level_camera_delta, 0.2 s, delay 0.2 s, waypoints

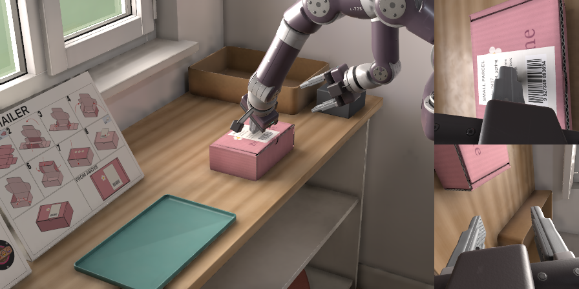R 237 726 1785, -73 50 46, -42 -87 26, 60. L 84 784 1722, -7 77 64, 58 55 -60, 0. Base. Camera 877, -1 44 90, 100 2 0

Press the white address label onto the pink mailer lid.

R500500500501500501500 L500499500501500500500 B500500500
